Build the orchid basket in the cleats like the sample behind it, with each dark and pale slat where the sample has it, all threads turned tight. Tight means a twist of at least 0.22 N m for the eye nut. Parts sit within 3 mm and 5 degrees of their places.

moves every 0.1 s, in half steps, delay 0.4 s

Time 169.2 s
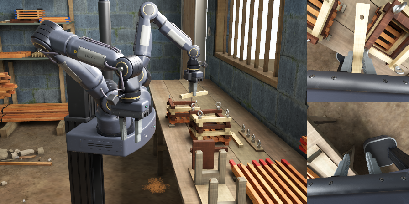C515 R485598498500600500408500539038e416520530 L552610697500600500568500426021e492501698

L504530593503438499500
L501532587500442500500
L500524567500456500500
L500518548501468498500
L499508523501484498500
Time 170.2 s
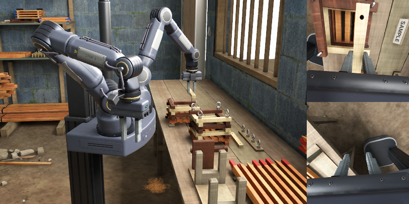C515 R485598498500600500408500539038e416520530 L554619736500600500599500510021e509507701

L499500497
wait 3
L508502513
L518506528
L522512536
L523516534
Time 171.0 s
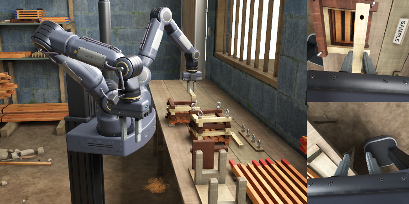C515 R485598498500600500408500539038e416520530 L554619736500600500600500510021e509507701

L515518524
L505518510
L501514503
L499510502
L499512502
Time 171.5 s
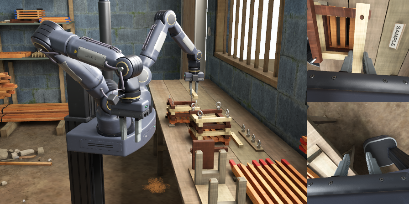C515 R485598498500600500408500539038e416520530 L559623743500600500600500510021e517512704

L498512499
L498508499
hold
hold
hold
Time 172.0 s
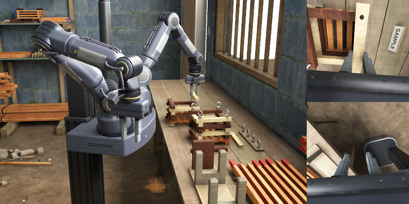C515 R485598498500600500408500539038e416520530 L559627744500600500600500510021e519513705

L499520502
L499542502
L500546500
L498534499500498500517
L498518499
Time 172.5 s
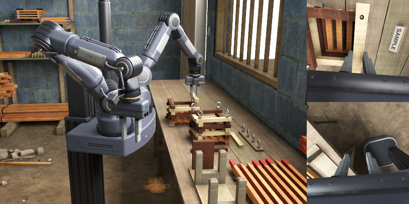C515 R485598498500600500408500539038e416520530 L559629744500600500600500510021e520514706

L497506501500500500500
L497500501
hold
hold
hold
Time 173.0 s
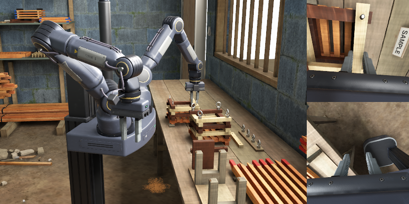C515 R485598498500600500408500539038e416520530 L559637744500600500599500510028e524518708

hold
L498474499
L500450493500502500500
L500432474500510500500
L499428454500518500500
L500442431500528500500
L501460410500534500500
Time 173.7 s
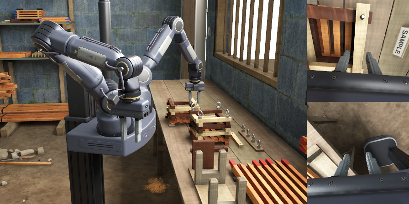C515 R485598498500600500408500539038e416520530 L559633744500600500600500510038e522515706

L502472401500538500500
L500476400500538500500
L501478398499540502500
L501480398499540502500
L502482397500540500500
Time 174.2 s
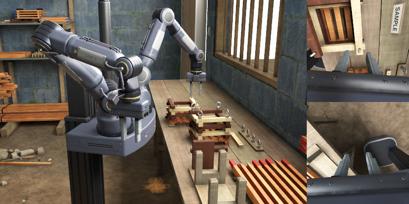C515 R485598498500600500408500539038e416520530 L560618726500600500599500486038e508506699

L502482397500540500500
L501488398499538502500
L501496396497540501500
L501500398498540499500
L501500398498540499500
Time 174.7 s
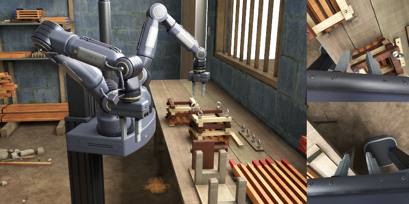C515 R485598498500600500408500539038e416520530 L561613698500600501587500451038e502503695

L502500397500540500500
L502500397500540500500
L501498398497538501500
L502498397497540501500
L502502397500540500500
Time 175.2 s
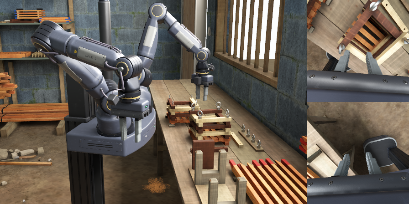C515 R485598498500600500408500539038e416520530 L562612669500600500562500421038e508503690

L501508403500538500500
L502536420498532499500
L500566445498522499500
L499582468500514500500
L500582486498506499500
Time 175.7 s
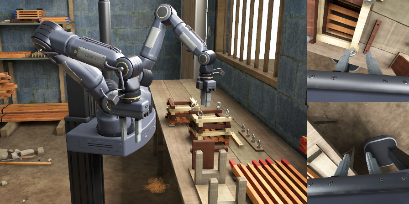C515 R485598498500600500408500539038e416520530 L563613640500600501529501404038e518505678

L499568494497502501500
L498548499
L499522502
L498506503e506504502
Le504502505
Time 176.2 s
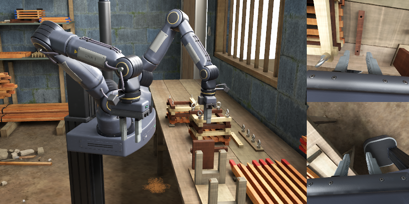C515 R485598498500600500408500539038e416520530 L563631628500600500513500401038e531513666

hold
L499502502
L503518502
L505538503501502498500
L505562503
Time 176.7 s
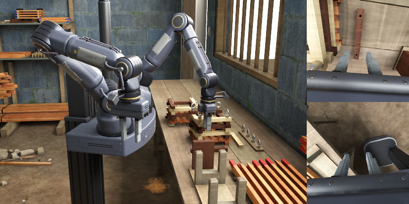C515 R485598498500600500408500539038e416520530 L563636628500600500513500401038e534515665

L502578501
L501584503
L499578502
L499560502
L498542503
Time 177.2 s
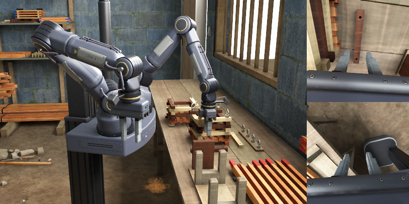C515 R485598498500600500408500539038e416520530 L565646628500600501512501401038e541522658

L499520502
hold
hold
hold
hold
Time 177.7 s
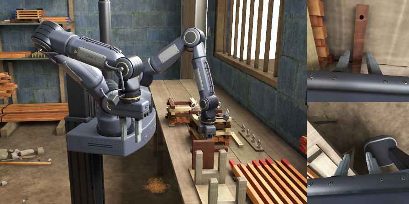C515 R485598498500600500408500539038e416520530 L564664628500600501512501401038e547532651

L498500503
L498500506
L500498504
hold
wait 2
L499500502500500500462
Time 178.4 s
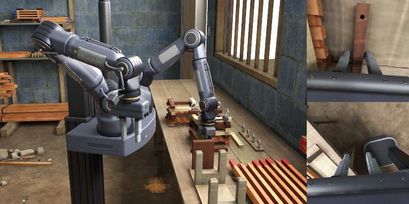C515 R485598498500600500408500539038e416520530 L565664629500600501512501401038e547532651

hold
hold
hold
hold
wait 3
L499474502
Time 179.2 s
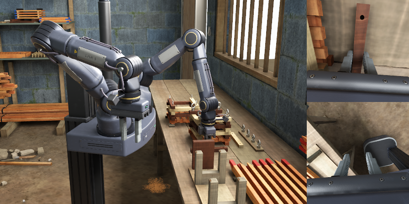C515 R485598498500600500408500539038e416520530 L565664629500600501512501401021e547532651

L499446502
L499420502
L496408502e460444555
L498396503e452442559
L498394506
L497392508499500502500
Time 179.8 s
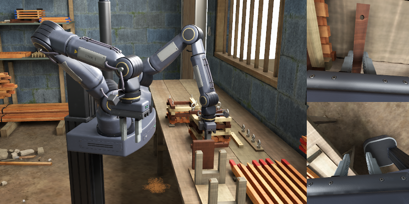C515 R485598498500600500408500539038e416520530 L565654629500600501512500401021e543525656

L495394516
L493398529
L488410540
L483436567
L477468590
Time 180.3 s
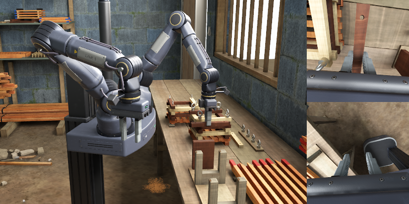C515 R485598498500600500408500539038e416520530 L564624630500600500512500401021e527510671

L477488606
L475498605500502500500
L474500607
L474500607
L475500605
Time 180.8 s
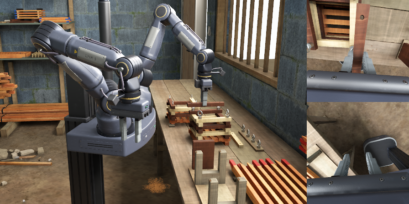C515 R485598498500600500408500539038e416520530 L559610650500600500512500401021e510503687

L475500605
L474500607502502501500
L475502601
L479510596
L480520587
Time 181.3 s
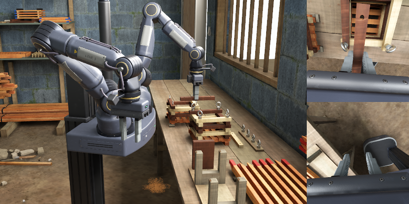C515 R485598498500600500408500539038e416520530 L552610679500600499511499401021e495502697

L484522566
L488520547
L496512524
hold
hold
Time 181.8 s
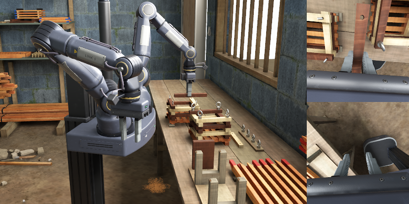C515 R485598498500600500408500539038e416520530 L546614702500600500511500401021e490501699

hold
hold
hold
L498500499
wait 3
L497502515
L494508532
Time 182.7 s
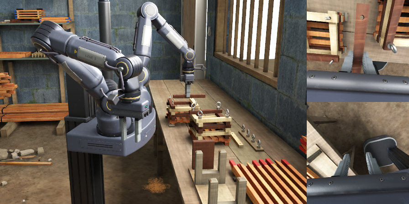C515 R485598498500600500408500539038e416520530 L546616705500600500511500401021e491502699

L491512544
L488514552
L487516561
L486516562
L489518555
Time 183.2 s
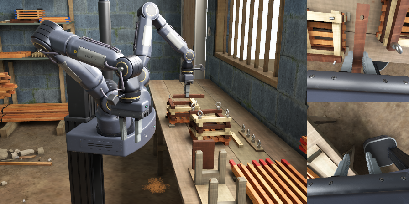C515 R485598498500600500408500539038e416520530 L545617711500600500511500401021e492502699

L492518542
L494518524
L498518511
L499514502
L500510500
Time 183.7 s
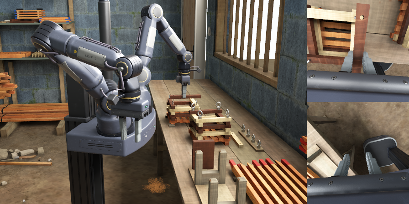C515 R485598498500600500408500539038e416520530 L541622726499600500511500401021e498503701

L498510499
L498512499
L500508500
hold
L499500502
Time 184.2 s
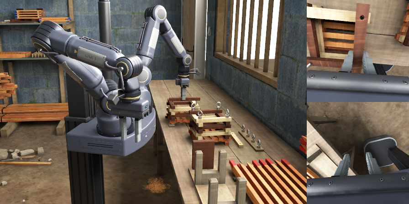C515 R485598498500600500408500539038e416520530 L541626727500600500511500401021e502505702

hold
hold
L500510500
L500522500
L500524500
L497518501500500500517
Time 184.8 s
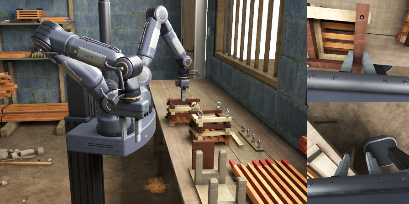C515 R485598498500600500408500539038e416520530 L541628727500600500510500401021e503505702

L497508501
hold
hold
hold
hold
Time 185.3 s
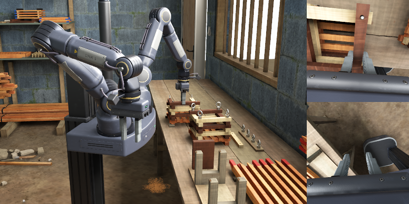C515 R485598498500600500408500539038e416520530 L541632727500600500510500401021e507507703

hold
L500500500
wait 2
L501474498498502499500
L507450493498508499500
L528444471501522498500
L551452450500536500500
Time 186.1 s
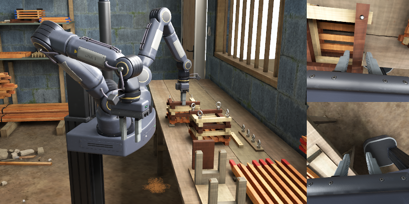C515 R485598498500600500408500539038e416520530 L541632727499600500511500401038e508507703

L567462436500546500500
L574468429500554500500
L576472427500556500500
L573474431500552500500
L576476427500554500500
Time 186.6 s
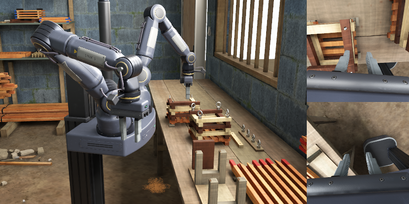C515 R485598498500600500408500539038e416520530 L551620717500600500486500401038e501504700

L576480427500554500500
L577486426498554499500
L577492426498556499500
L577498426500556500500
L577500428500554500500
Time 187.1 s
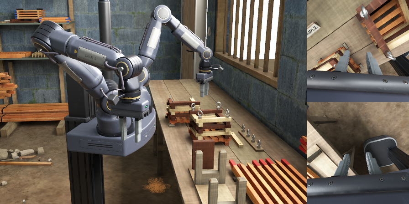C515 R485598498500600500408500539038e416520530 L573613697500600501438500422038e511506697

L578500427498556499500
L573502431498554499500
L566516435498548499500
L553532448501538498500
L531542470501522498500
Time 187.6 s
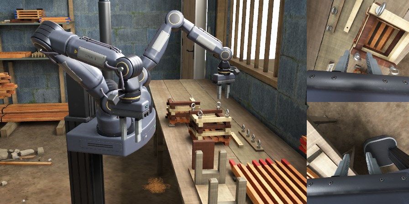C515 R485598498500600500408500539038e416520530 L595612677499600500407500464038e529514691

L509540489498508499500
L499524502498502499500
L498506503
hold
hold
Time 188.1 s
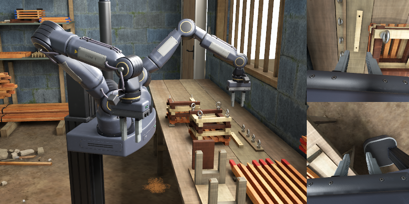C515 R485598498500600500408500539038e416520530 L607621665499600500400499493038e541523685

hold
hold
L498498503
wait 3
L498518511501500503500
L498540522500500507500
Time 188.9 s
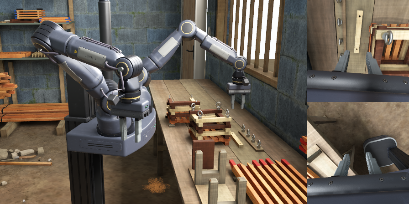C515 R485598498500600500408500539038e416520530 L606622666500600500400500493038e542524686

L497566527499500509500
L498584522499500509500
L497600515500500507500
L498606506500500504500
L497598501
L497590501
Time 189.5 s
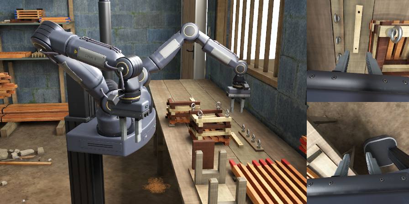C515 R485598498500600500408500539038e416520530 L606632670494600500400494493038e548531687

L497570501
L497548501
L499524502
hold
hold
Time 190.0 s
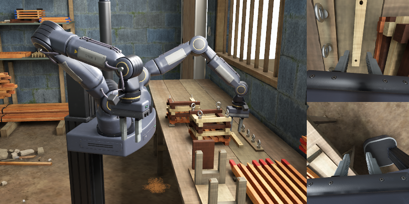C515 R485598498500600500408500539038e416520530 L606659671491600500401491493038e557547686

hold
L499498502500500500462
hold
hold
hold
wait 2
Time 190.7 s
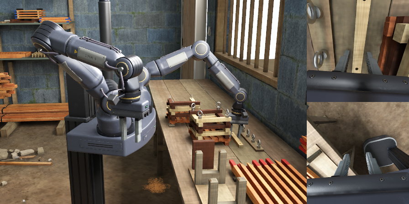C515 R485598498500600500408500539038e416520530 L606664671491600500401491493038e558549686

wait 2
L497472501
L497444501
L500416500499500497500
L496404502499500497500
L493390507500496496500
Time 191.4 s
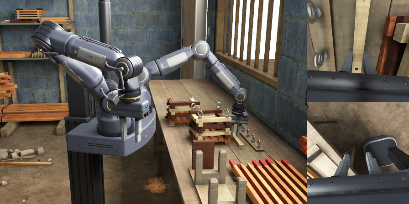C515 R485598498500600500408500539038e416520530 L606663671491600500401491493021e557548686

L489390514500492496500
L485390519499490494500
L481390521499490494500
L477396528500486496500
L469410537502480497500
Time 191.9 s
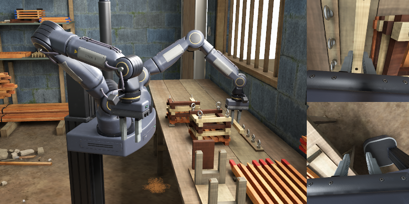C515 R485598498500600500408500539038e416520530 L605639672495600500401495491021e547530688

L452440559502468497500
L436476577501458498500
L427492586500454500500
L427498586500456500500
L426500585500454500500
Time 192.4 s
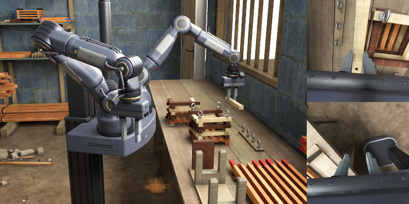C515 R485598498500600500408500539038e416520530 L599612680500600500403500476021e529515693

L426500585500454500500
L429498585500456500500
L427500586499454502500
L425506587500454500500
L427510584500456500500
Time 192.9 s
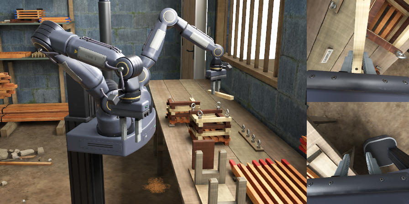C515 R485598498500600500408500539038e416520530 L579610703501600500422501437021e512507699

L427514584500454500500
L431518581500456500500
L429520585502456501500
L430520583502456501500
L435520579500456500500
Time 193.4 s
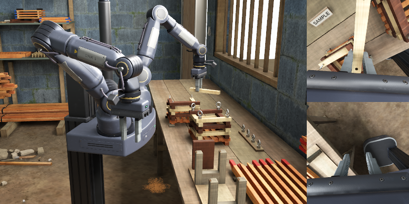C515 R485598498500600500408500539038e416520530 L559612726501600500456500410021e502505702

L439518572500460500500
L450514558500470500500
L464508541500478500500
L481504521
L493500507502496501500
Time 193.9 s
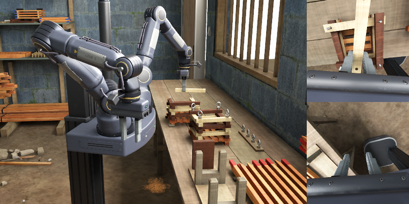C515 R485598498500600500408500539038e416520530 L540618748500600500496500400021e502506705

hold
hold
hold
hold
L501500498
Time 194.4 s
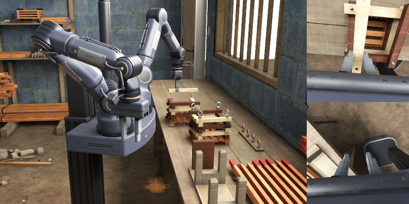C515 R485598498500600500408500539038e416520530 L534619755500600500511500401021e503507707

hold
L499500497
hold
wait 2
L492504512
L488508523
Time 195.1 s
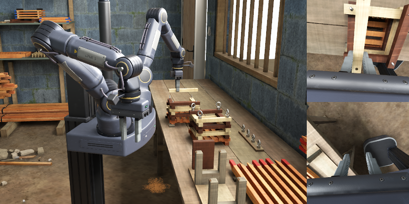C515 R485598498500600500408500539038e416520530 L534619755500600500510500401021e503507707

L484514528
L485518526
L490518515
L497516505
L499512502
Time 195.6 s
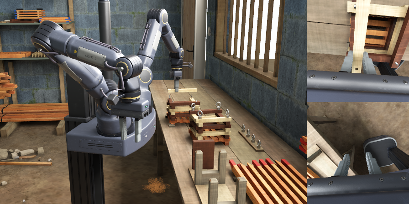C515 R485598498500600500408500539038e416520530 L532621759500600500510500401021e505509709

L500510500
L500510500
L498512499
L498508499
hold
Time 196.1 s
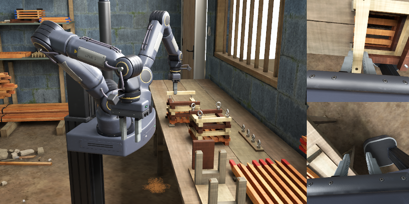C515 R485598498500600500408500539038e416520530 L531626761500600500510500401021e507511711

hold
L499512502
L499524502
L500524500
L498516499500500500517
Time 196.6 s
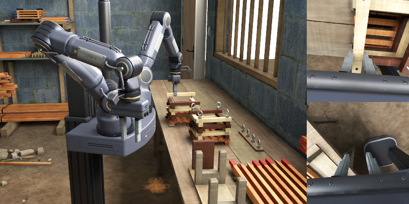C515 R485598498500600500408500539038e416520530 L531627761500600500510500401021e508512712

L498508499
hold
hold
hold
hold
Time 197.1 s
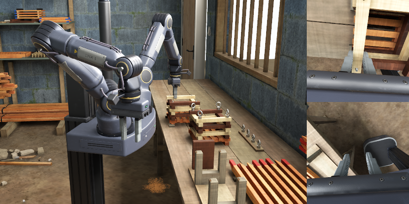C515 R485598498500600500408500539038e416520530 L531632761500600500510500401021e510514714

hold
hold
L500474500
L503450495498502499500
L519442474498510499500
L534448451500518500497
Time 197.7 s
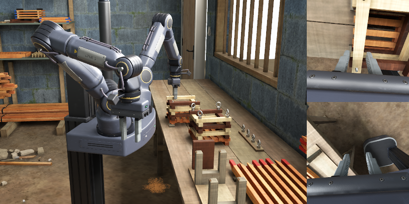C515 R485598498500600500408500539038e416520530 L531632761500600500510500401038e510514714

L550462430500524500500
L557478423500526500500
L562486419500528500500
L563488417500530500500
L563488417500530500500
